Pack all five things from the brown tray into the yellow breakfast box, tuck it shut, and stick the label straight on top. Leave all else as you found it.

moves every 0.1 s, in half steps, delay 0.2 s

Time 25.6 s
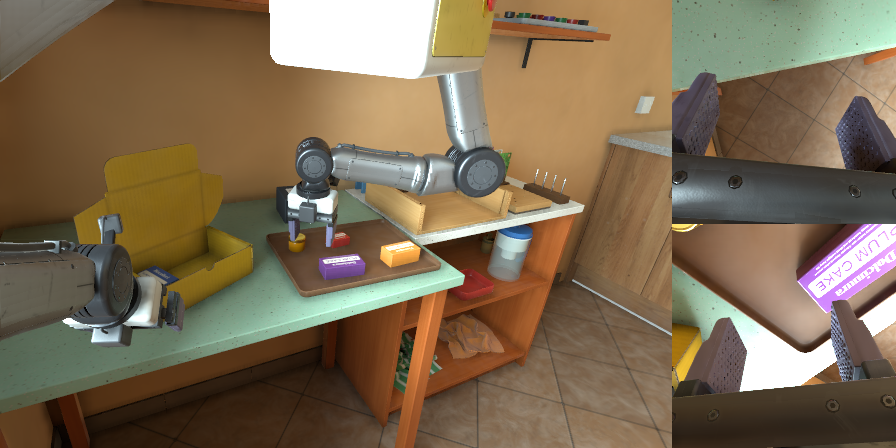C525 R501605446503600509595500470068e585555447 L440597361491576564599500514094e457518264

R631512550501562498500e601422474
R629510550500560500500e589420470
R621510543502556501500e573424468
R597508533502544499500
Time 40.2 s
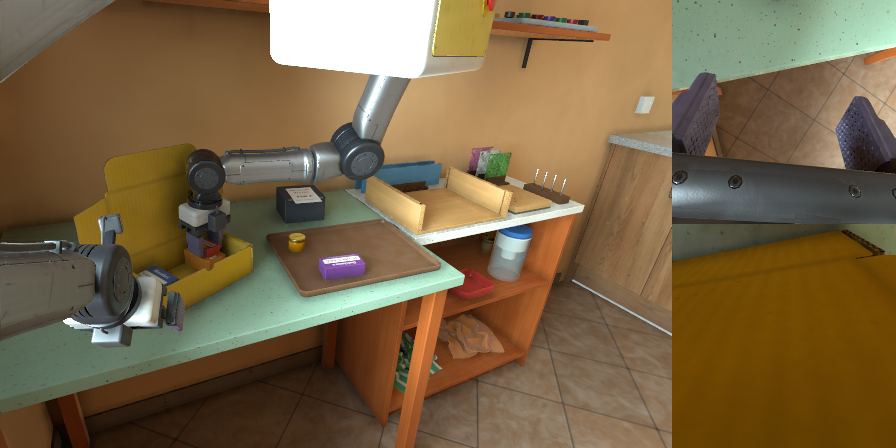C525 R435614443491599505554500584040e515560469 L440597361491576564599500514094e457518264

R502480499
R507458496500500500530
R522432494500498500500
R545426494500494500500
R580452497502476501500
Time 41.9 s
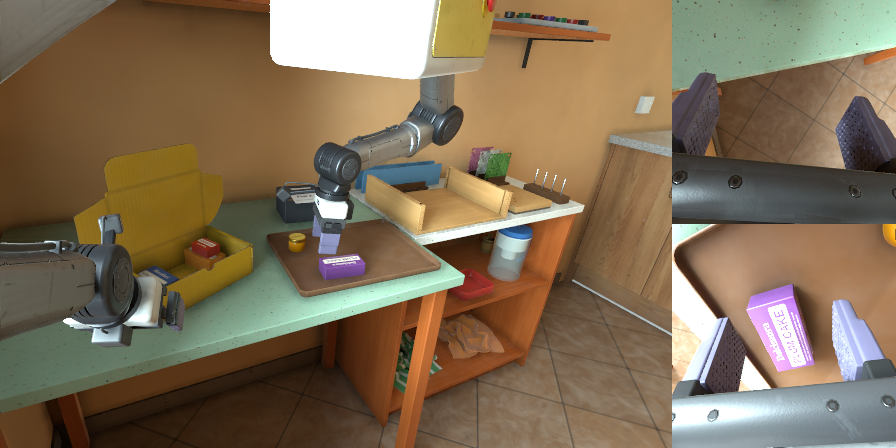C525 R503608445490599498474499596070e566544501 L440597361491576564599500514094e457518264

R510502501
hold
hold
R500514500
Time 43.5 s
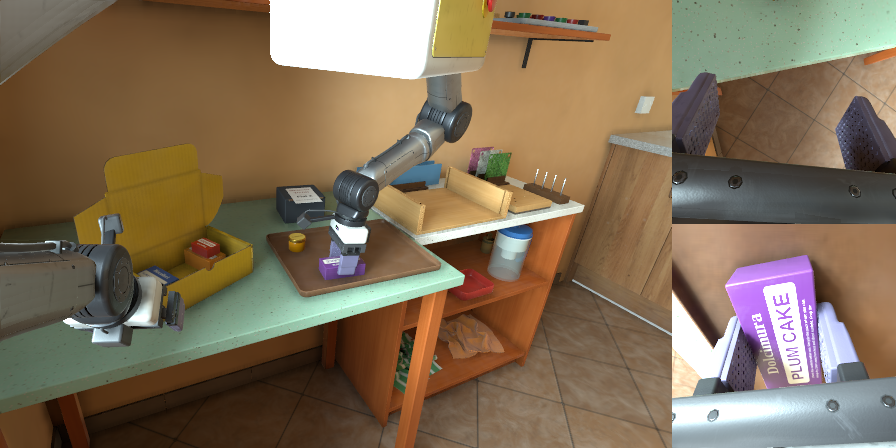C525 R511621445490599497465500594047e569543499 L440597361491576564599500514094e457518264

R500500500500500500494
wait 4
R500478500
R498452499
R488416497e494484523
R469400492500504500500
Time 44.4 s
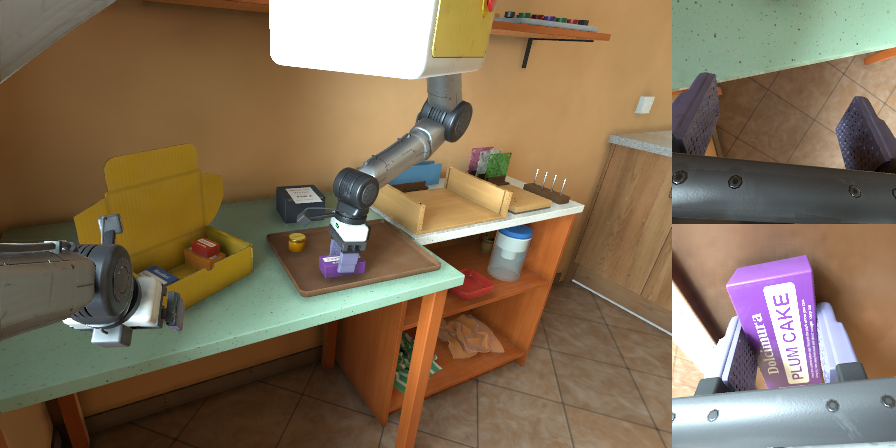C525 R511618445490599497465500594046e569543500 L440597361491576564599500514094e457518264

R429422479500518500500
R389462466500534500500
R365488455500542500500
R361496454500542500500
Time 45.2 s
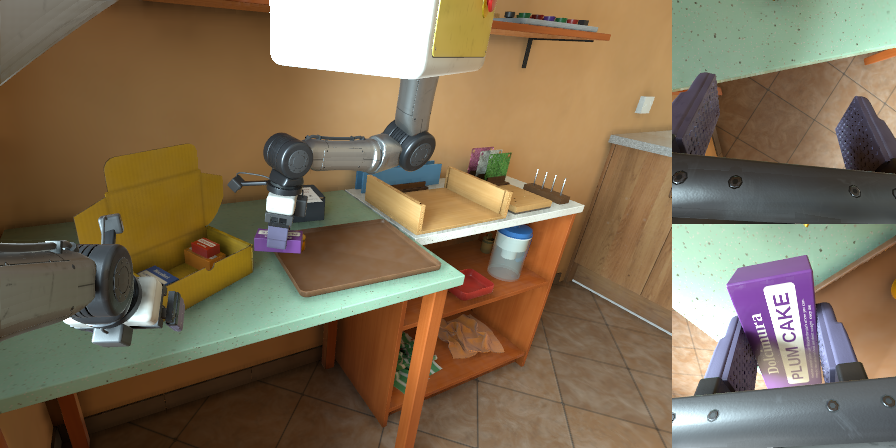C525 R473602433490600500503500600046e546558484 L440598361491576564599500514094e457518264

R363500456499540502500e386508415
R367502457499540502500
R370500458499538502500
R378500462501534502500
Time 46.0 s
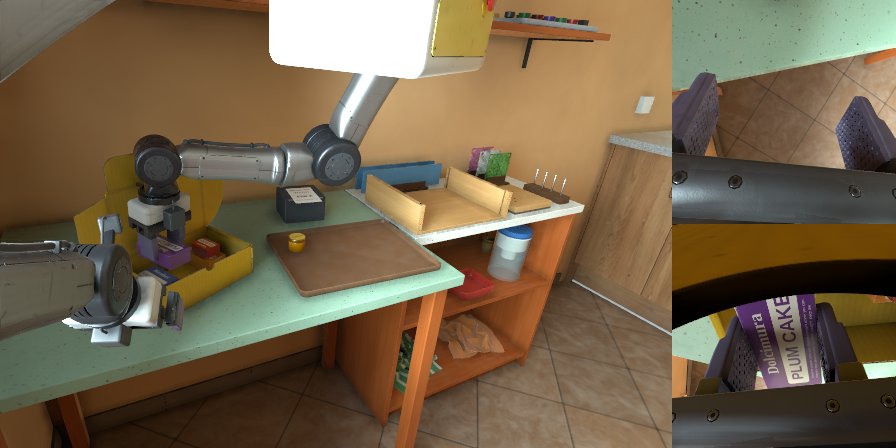C525 R421602416492600505553500585046e499557448 L439597361491576564599500514094e457518264

hold
hold
R494504507500502500500
R491508512
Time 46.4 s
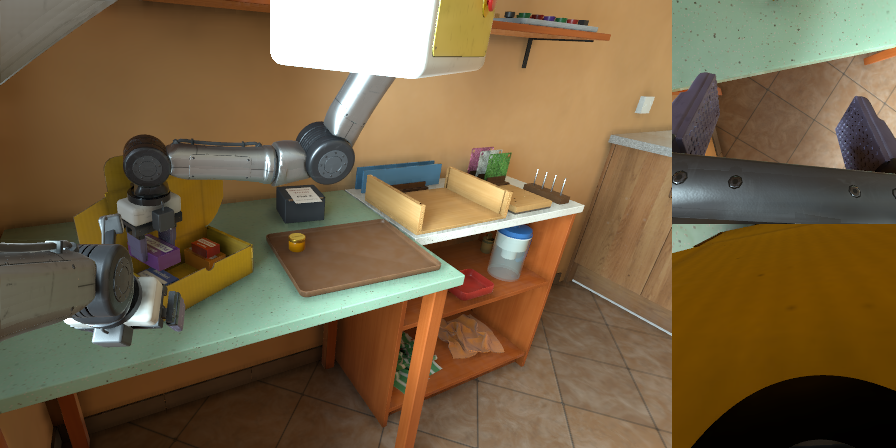C525 R420602415491599505554500584046e498557447 L440597361491576564599500514094e457518264

R491518510500502500500
R497530503
R500540500
R502542501
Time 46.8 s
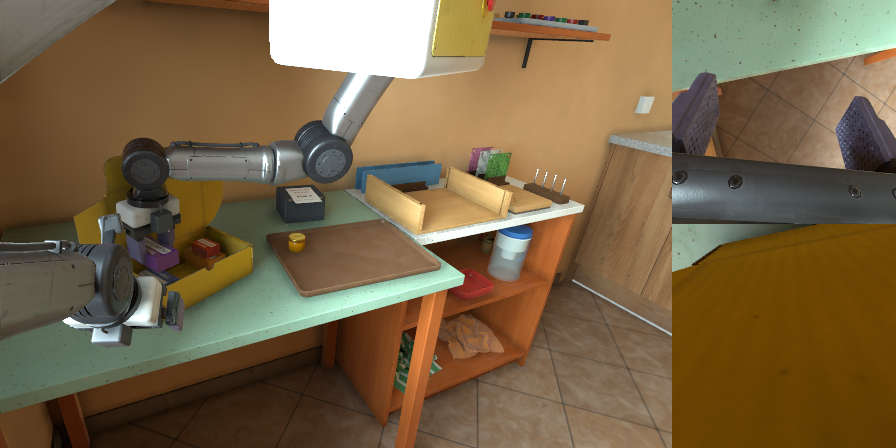C525 R418605417491599506555500583046e497556448 L440597361491576564599500514094e457518264

R500538500
R500534500500500500510
R500520500500500500505
hold
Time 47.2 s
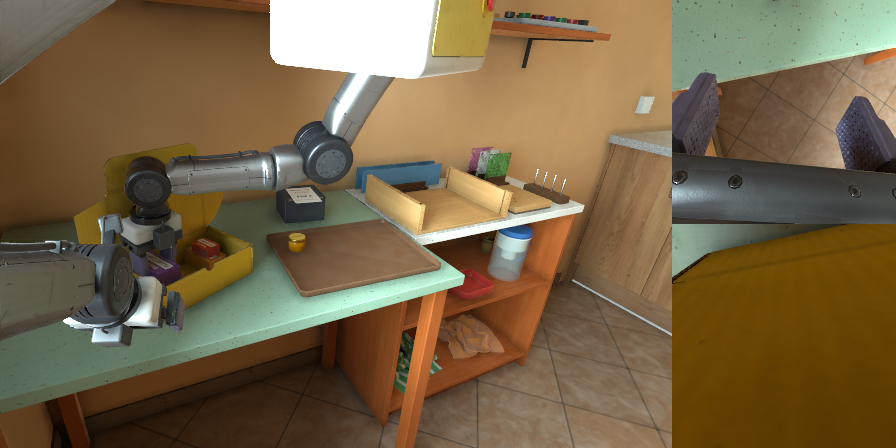C525 R419613417492599506555500583046e497556446 L440597361491576564599500514094e457518264

hold
hold
hold
hold
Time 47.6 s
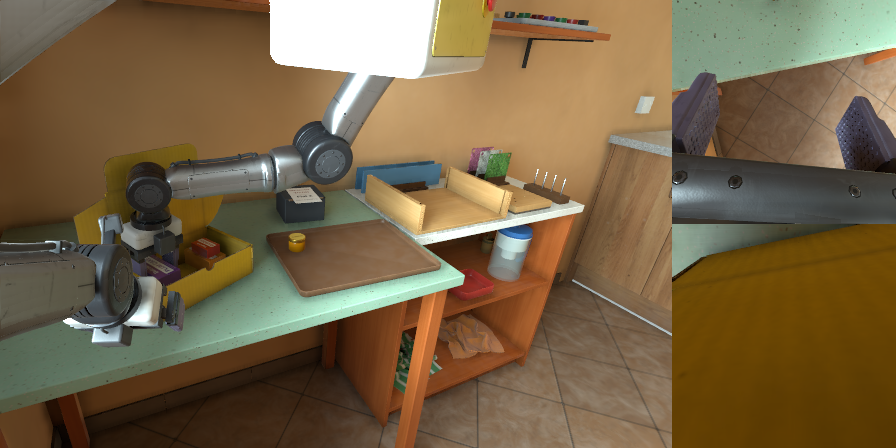C525 R419615417491599506555500583051e497556446 L440597361491576564599500514094e457518264

hold
R503478497
R509454496500500500513e508504515
R528430505
R548424523
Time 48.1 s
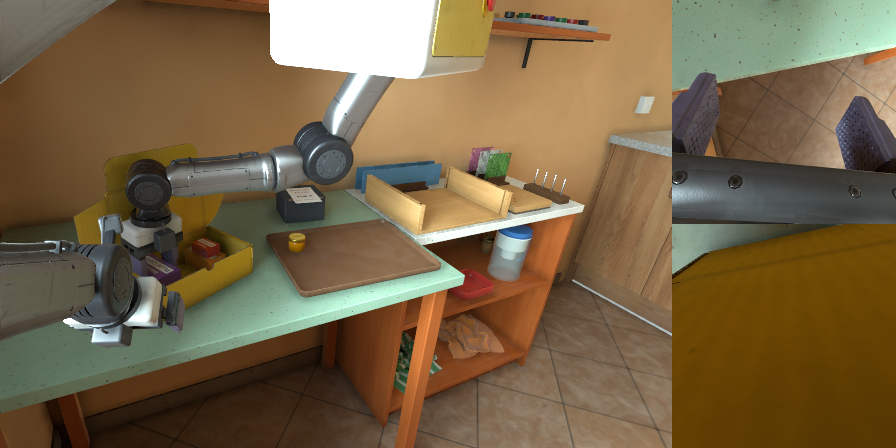C525 R419610416491599505555500583051e498557447 L440597361491576564599500514094e457518264

R577452552
R597492576
R610516592
R609520594e613510581
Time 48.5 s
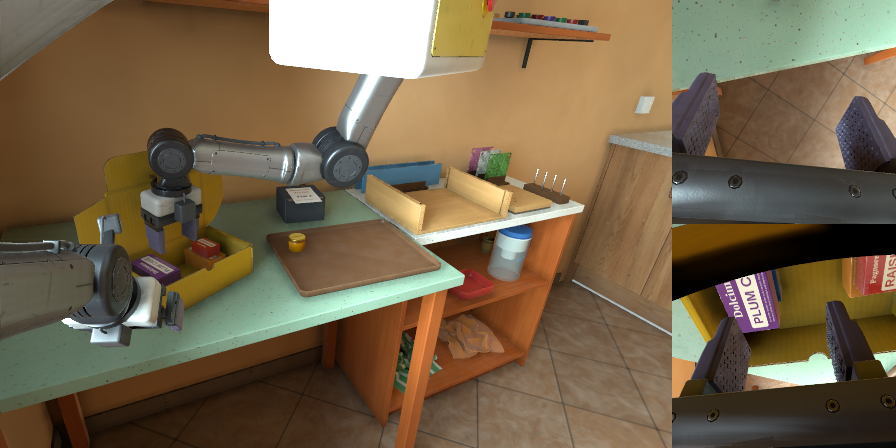C525 R433600426491599506555500583064e512561457 L440597361491576564599500514094e457518264

R607520594e613500581
R607520594e614490577
R608520592e615480573
R608518592
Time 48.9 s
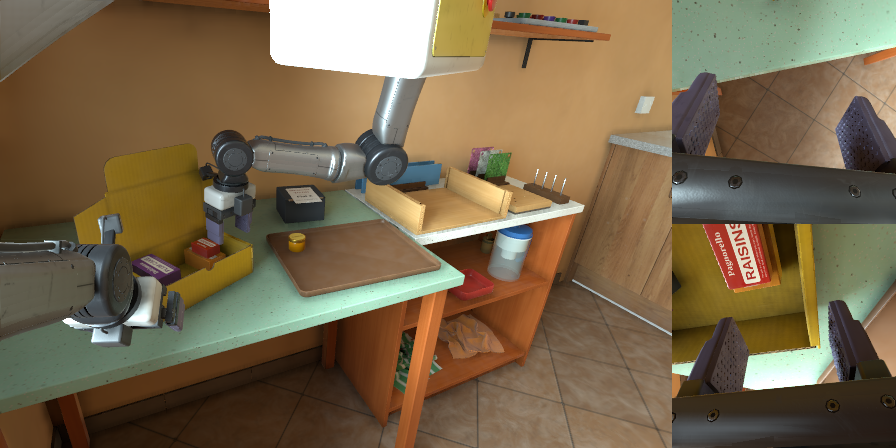C525 R452604443491599506555500583064e529563470 L440597361491576564599500514094e457518264

R602516588
R596516582
R576512564
R552508545
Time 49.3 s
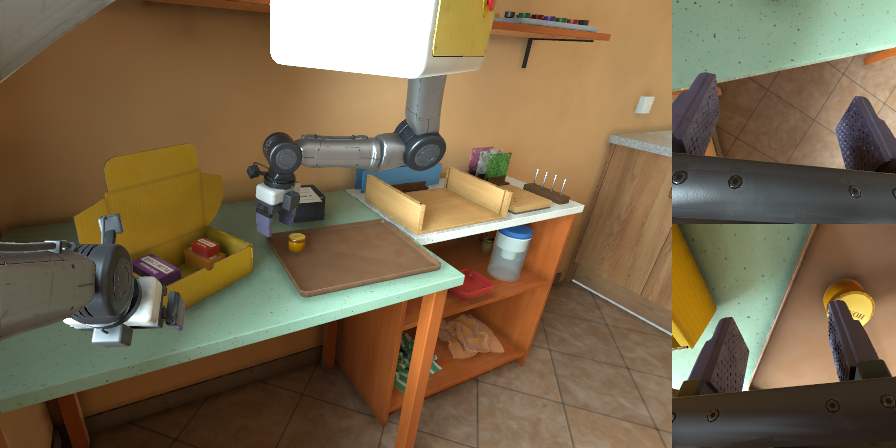C525 R476608463491599506555500583064e557555487 L440597361491576564599500514094e457518264

R523504521
hold
R500502500
hold
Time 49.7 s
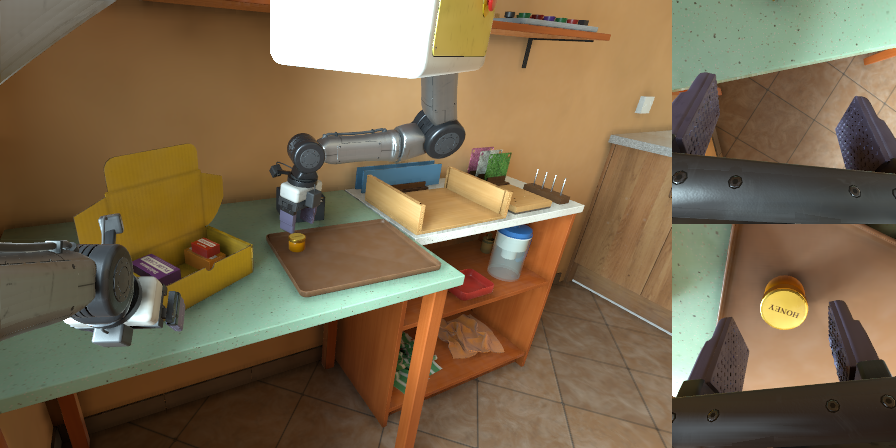C525 R483609469491599506555500583064e564551491 L440597361491576564599500514094e457518264

hold
R500512500
R498528499
R499542498
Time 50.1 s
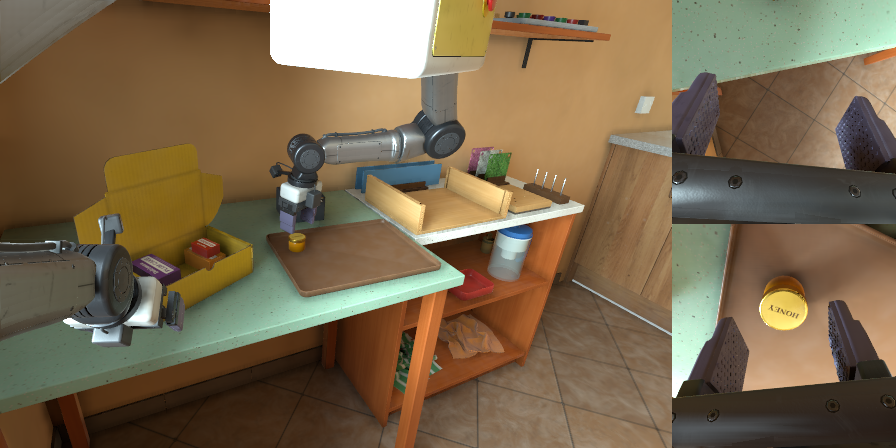C525 R483610470491599506555500583064e564551491 L440597361491576564599500514094e457518264

R501548498
R501544498
R500536500500500500473
R500520500
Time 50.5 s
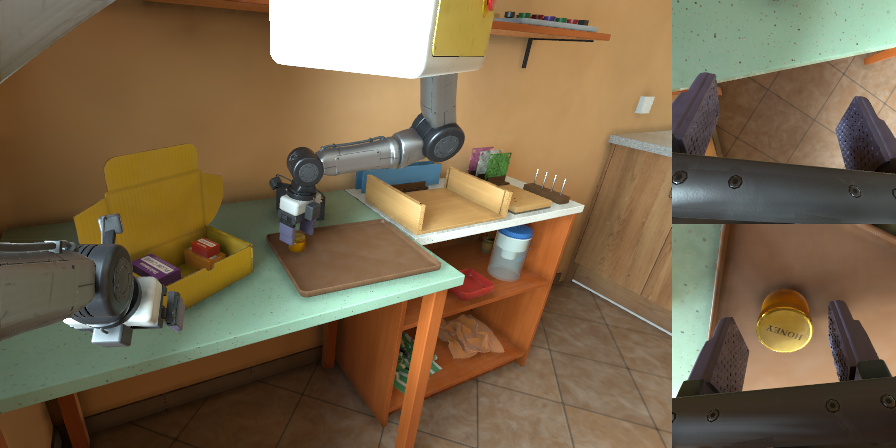C525 R483619469492599506555500583064e563553488 L440597361491576564599500514094e457518264

R500508500
hold
hold
hold
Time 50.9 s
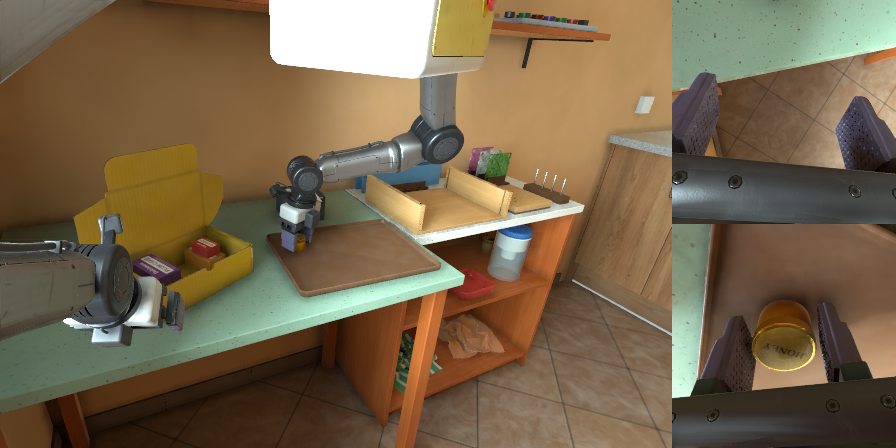C525 R483622469492599506555500583046e563553487 L440597361491576564599500514094e457518264

R500500500500500500492
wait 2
R500476500
R498450499e503490519
R488416492e496490524
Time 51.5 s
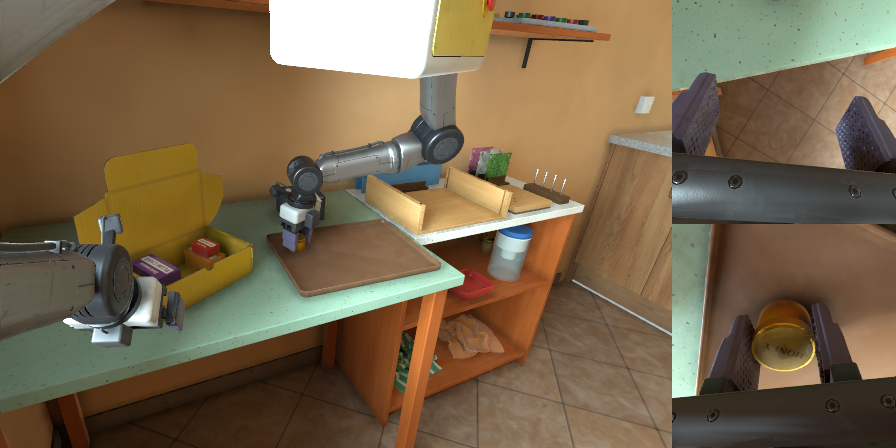C525 R483621469492599506555500583042e563553487 L440597361491576564599500514094e457518264

R472400482
R437422456
R405460430
R384490415
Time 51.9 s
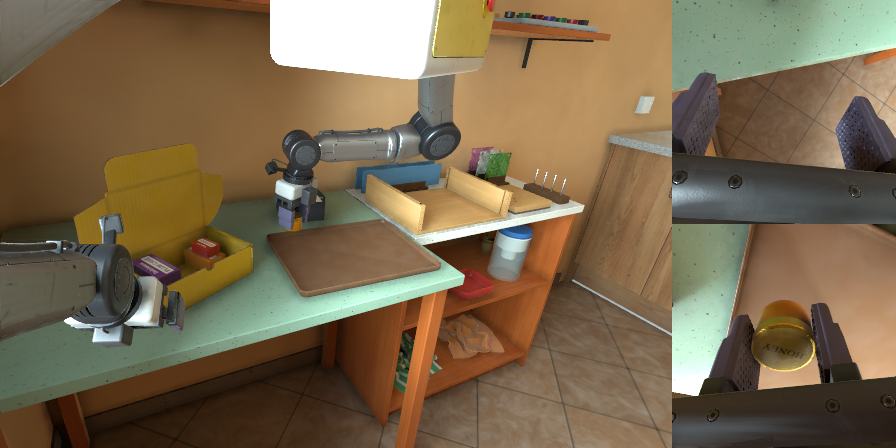C525 R477603465491599506555500583042e558553490 L440598361491576564599500514094e457518264

R381498413
R382500416
R384500416
R388500417e384500433
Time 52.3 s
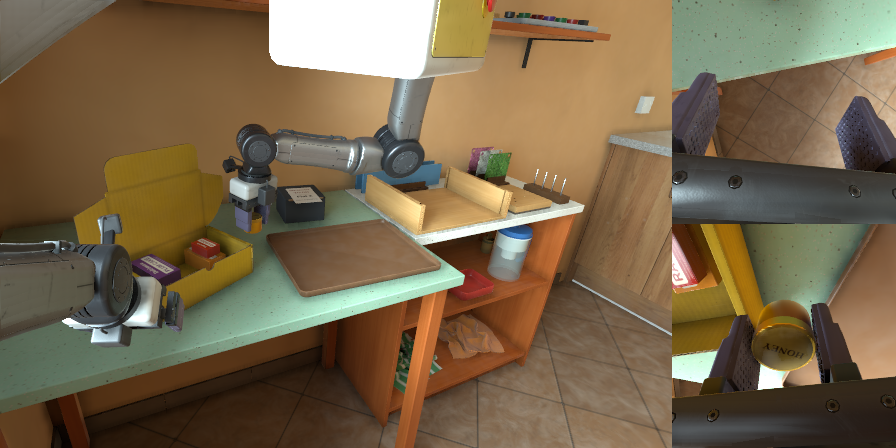C525 R453602448492600506555500583042e533562475 L440598361491576564599500514094e457518264

R394502423e393490437
R417500440e416488450
R445500460
R474500481
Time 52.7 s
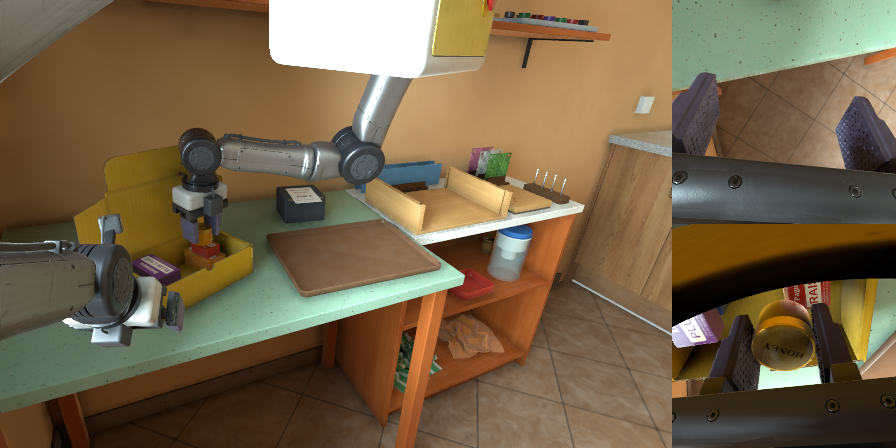C525 R432602432492600506555500583042e511561461 L440597361491576564599500514094e457518264

hold
R500500500
hold
R500502500
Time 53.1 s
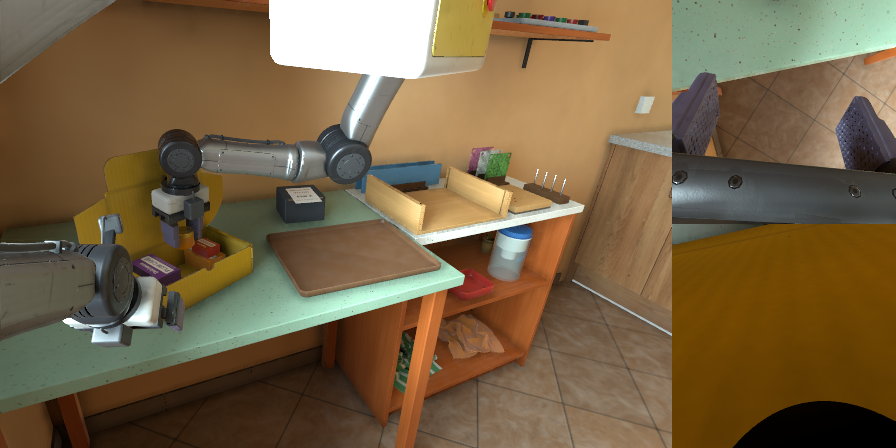C525 R429602430492599506555500583042e508560459 L440597361491576564599500514094e457518264

R498518501
R495536503
R493550504
R493556502
R495554503
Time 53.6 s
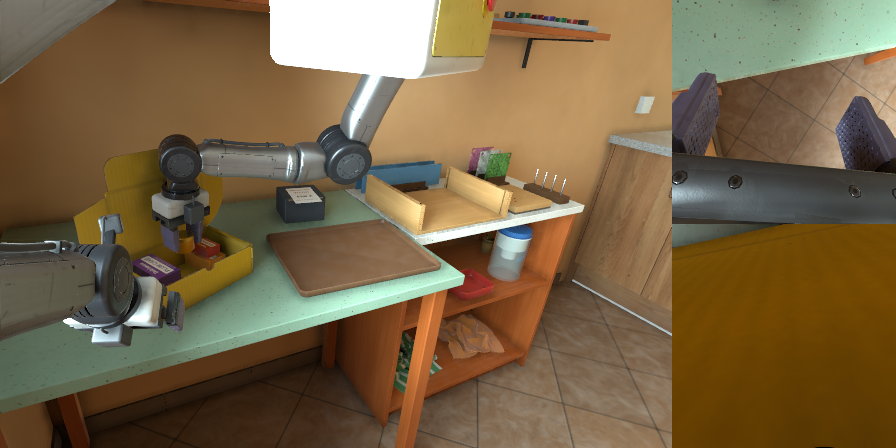C525 R428607430492599506555500583042e507560458 L440597361491576564599500514094e457518264

R498548501
R499542502
R500536500499500502510
R500522500499500502505
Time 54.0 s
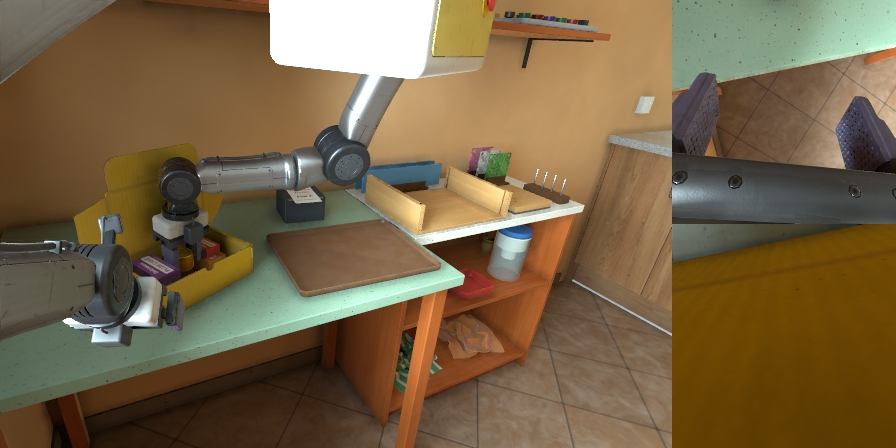C525 R427618430492599506555500583042e507560456 L440597361491576564599500514094e457518264

hold
hold
hold
hold
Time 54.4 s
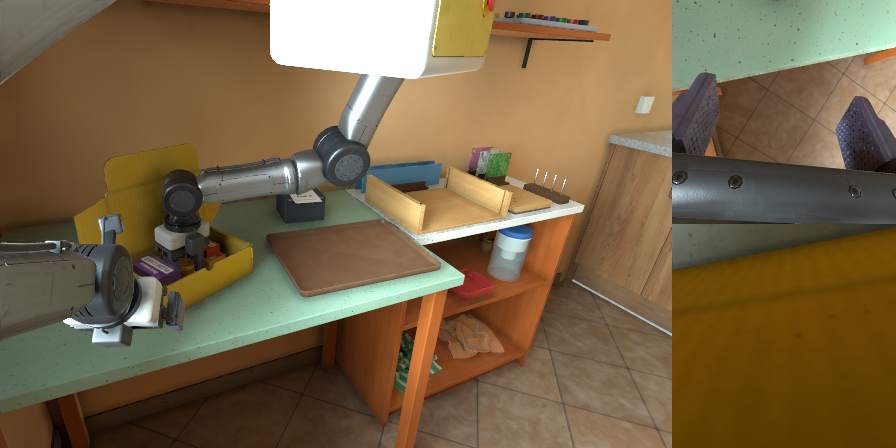C525 R427622430491599505555500583043e507560456 L440597361491576564599500514094e457518264

hold
hold
R503480497 L485494508498504501460
R505454495 L468488518496508501460
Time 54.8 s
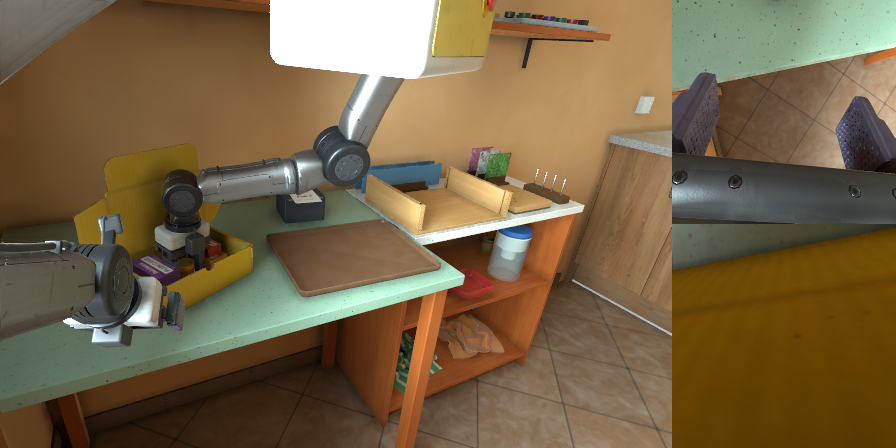C525 R427622430491599505555500583047e507560456 L440597361491576564599500514094e457518264

R507418496 L450484530494512500460
R509396498502496501483e506498524 L443482532493516502500
R518398511501480502500 L441480534493516502460
R526412528498462506500 L443480534491516502460
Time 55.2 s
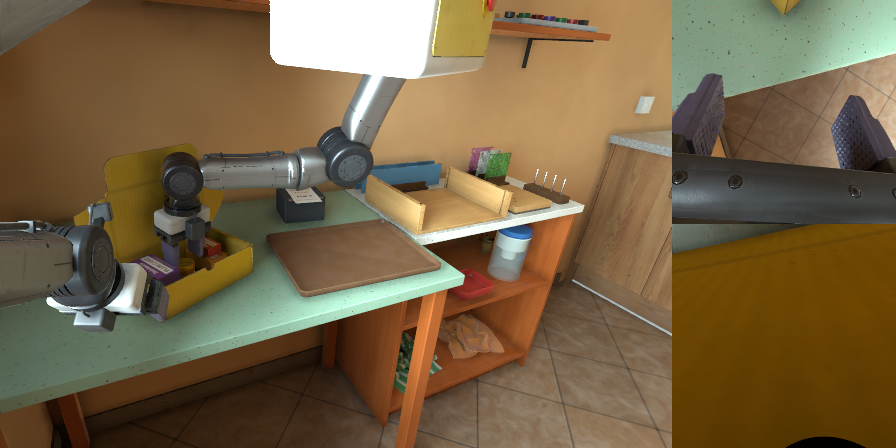C525 R429607429490599506554500584047e509560458 L431595366495579562600501506077e447517268

R534432549498444508500 L442480536491516502462
R539444562497430510500 L442480536493516502500
R539450569499422512500 L442480536494516500500
R540452567497422512500 L443480534492516500500
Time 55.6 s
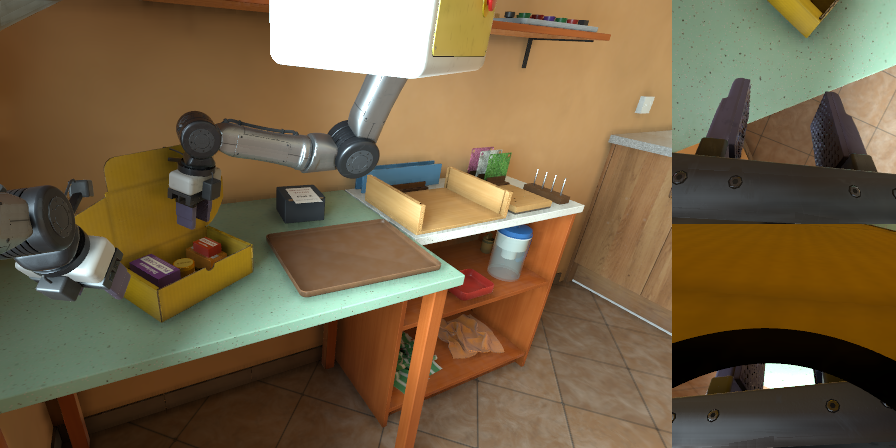C525 R434593436485599501528503596030e513559469 L421591372500582558600503496045e439518273

R542452567497422512500 L441480534491516502500
R540452567497422512500 L441480534493516502500
R533458561496422514500 L443482534493514502500
R521466553496422514500 L443480534493516502500
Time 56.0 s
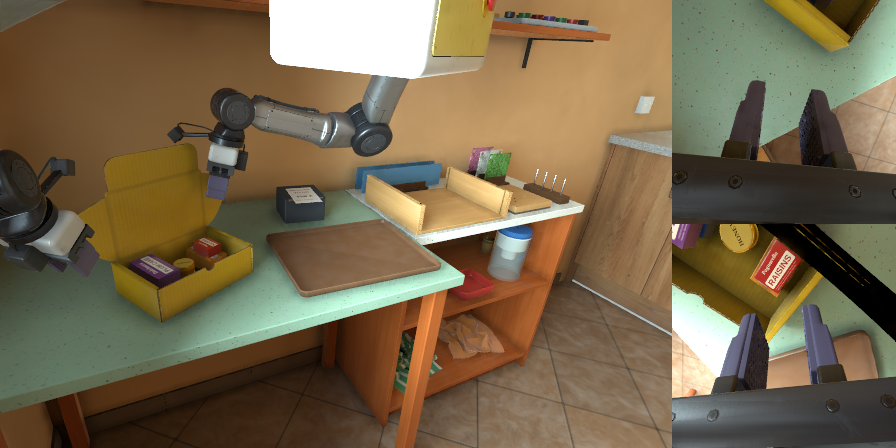C525 R442583450478597489473505596030e522552491 L408587379506585553599503485030e430519281

R492478558497430512500 L442480536491518504500
R466486565497440510500 L444478539489520503500
R453496558498456508500 L454478546489522503500
R456504538499470504500 L467478551487526503500
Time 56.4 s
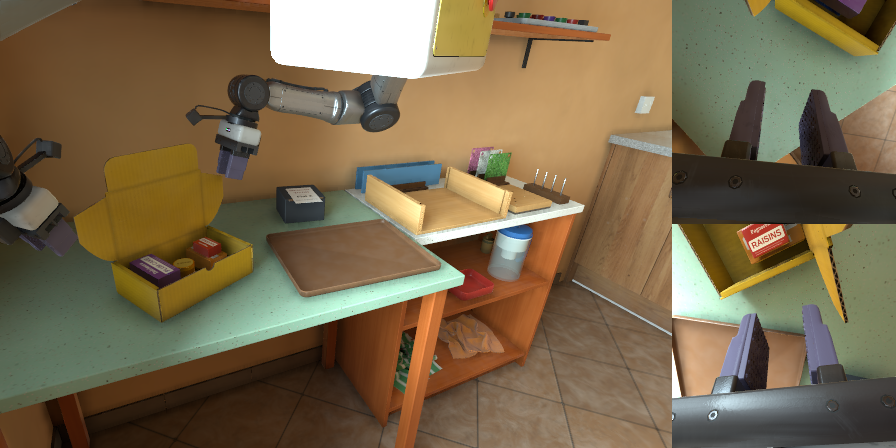C525 R443576464480595475425501566030e526539511 L395582387511588546596503471030e421522293

R475506514499486502500 L489482555486526505500
R491502504 L505482559486526505500
L519486553487524503500
L521490543489520501500
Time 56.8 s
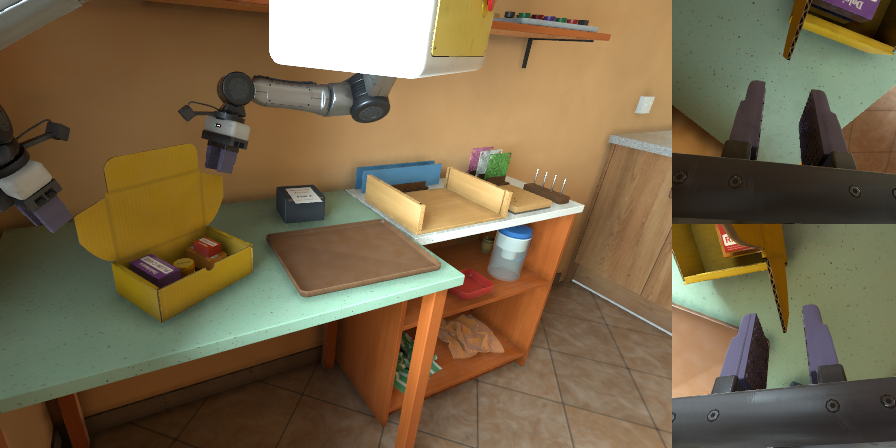C525 R437577468481594471416500555030e522536512 L391578397516592536589502455030e415524304

L515496523493512502500
L506498508
hold
R500500500
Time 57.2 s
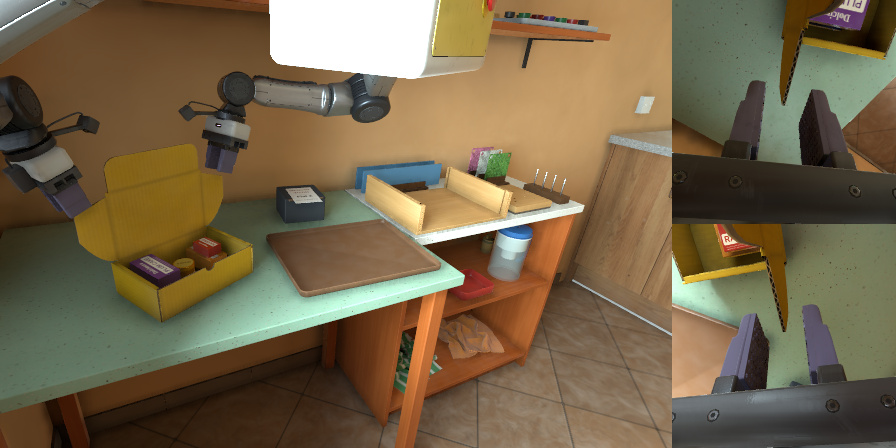C525 R437577468481594472417500555030e522536512 L395577404519594528583500445030e411525314

R500502500 L501502502
R499512498500498500500 L503512503
R496524493 L507524506
R492536490 L508536510
R493542488 L507542512
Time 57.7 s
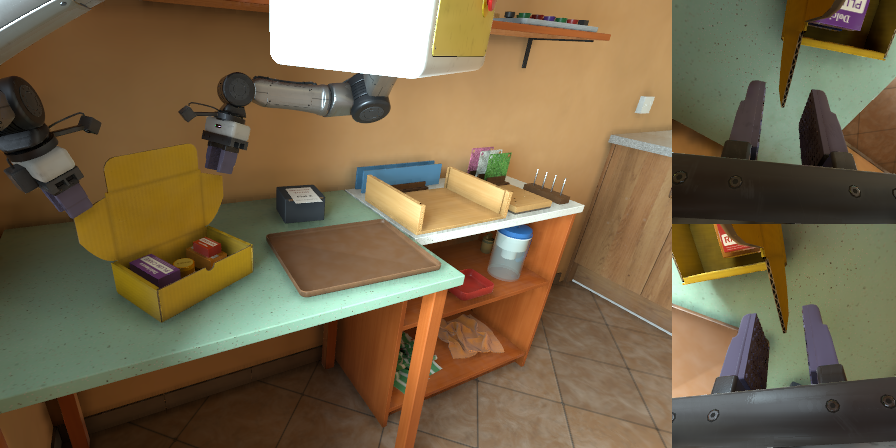C525 R437578468481594471416500555030e522537512 L395578405519594528583500445030e411525314

R493540488 L507540512
R494530490500502500470 L508532510502500499470
R495516495 L505518505
hold
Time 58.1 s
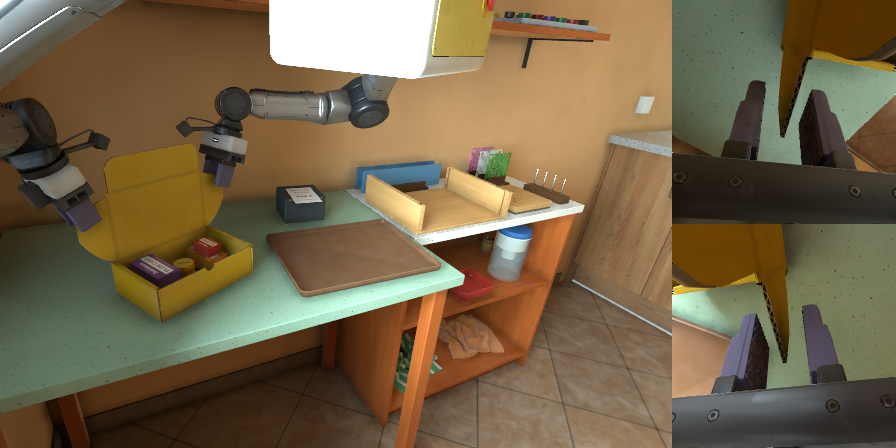C525 R436585466481594471416500555030e520539508 L396585407519594528583500445030e413529317

hold
hold
hold
hold
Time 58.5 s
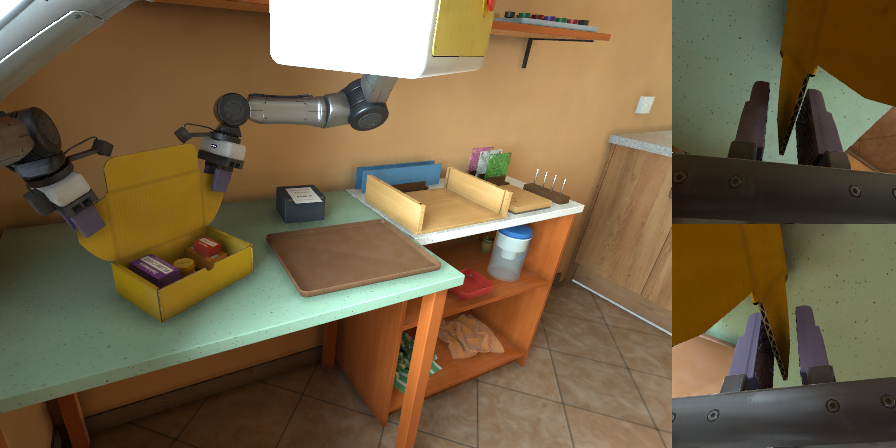C525 R435588465481594471417500555012e520540507 L397588408519594529583500445016e414530318

hold
hold
hold
R502500499500512500500 L502500499500488500500
R505500495500528500500 L507500496499472502500
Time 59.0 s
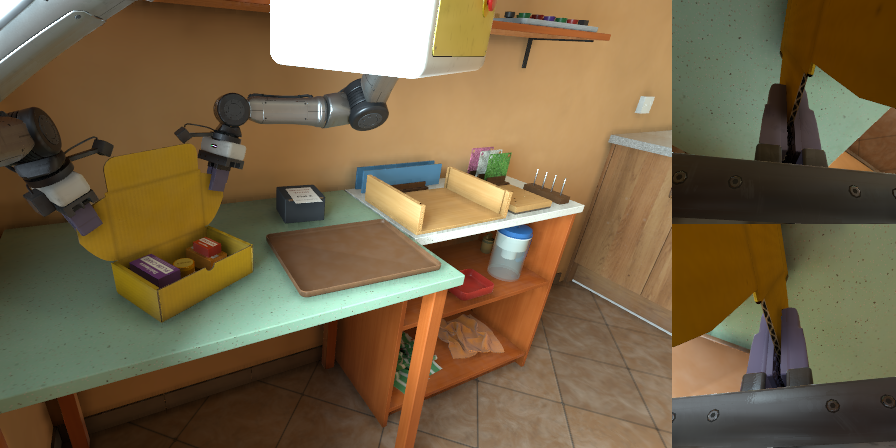C525 R435588465481594471417500555002e520540507 L397588408519594529583500445002e414530318

R511502489500544500500 L514500494499454502500
R514502485500558500500 L519500493498442499500
R513502483500564500500 L520500495498436499500
R512502480500566500500 L519500497498434499500
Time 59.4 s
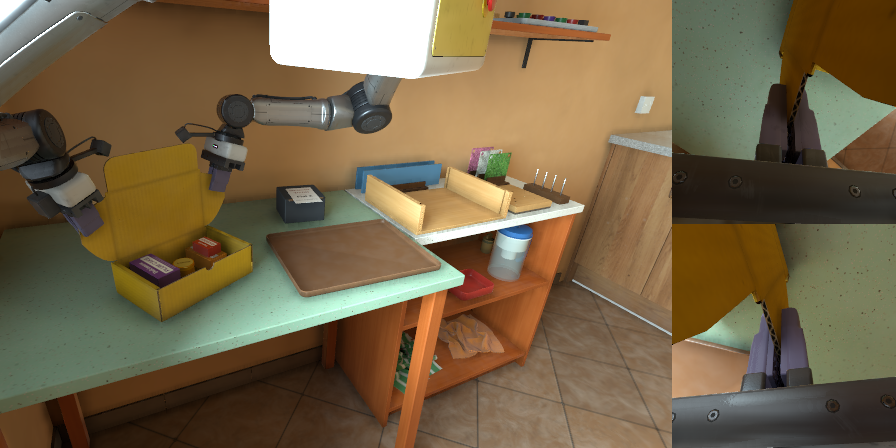C525 R436588464475594477431500573002e525544505 L399588407511594533594501466002e417532314

R508502479500568500500 L519500499498432499500
R506502479500568500500 L520500501498432499500
R504500478500566500500 L519500505498432499500
R501500480501566498500 L519500507499434498500
